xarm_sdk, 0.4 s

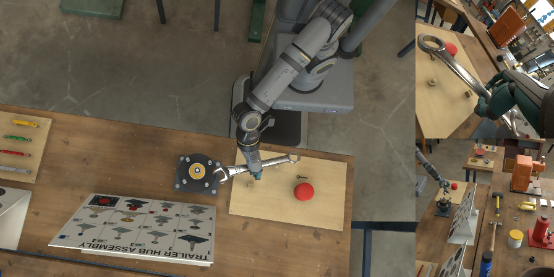R 432 -184 116, 2 0 -100, 95 31 2, 9, tips 14 25 90, 14 56 91, 5 38 53. Base. Camera 606 -317 1172, -23 -1 -97, -8 100 1
arm.set_servo_cartesian([432.2, -183.6, 116.1, 178.9, 0.1, 107.8])
arm.set_gripper_position(95)
arm.move_thumb(14.3, 25.2, 90.1)
arm.move_index(14.5, 56.0, 90.8)
arm.move_middle(5.2, 37.7, 53.2)
base.move(0.0, 0.0, 0.0)

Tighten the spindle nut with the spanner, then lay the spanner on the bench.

arm.set_servo_cartesian([389.4, -219.6, 120.2, 178.6, -0.1, 112.7])
arm.set_gripper_position(0)
arm.move_thumb(16.6, 41.0, 82.9)
arm.move_index(17.6, 41.1, 83.0)
arm.move_middle(5.2, 37.8, 53.2)
